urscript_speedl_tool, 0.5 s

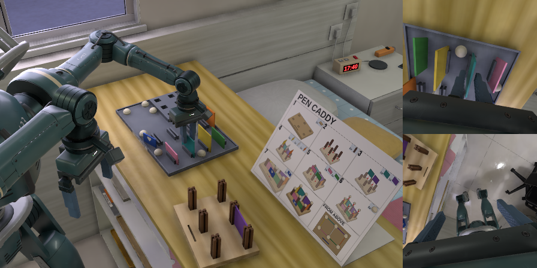R -217 649 663, 0 100 0, -37 0 -93, 110. L -38 912 1183, 0 100 0, -85 0 -52, 20. Base. Camera 980, 0 60 80, 100 -1 0

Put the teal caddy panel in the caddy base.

speedl(in_tool([0.000, 0.000, 0.000, 0.00, 0.00, 0.00]), a=5) # right
rq_move(0) # right
speedl(in_tool([0.000, 0.000, -0.002, 0.00, 0.00, 0.00]), a=5) # left
rq_move(255) # left
set_base([0.000, 0.000, 0.000])
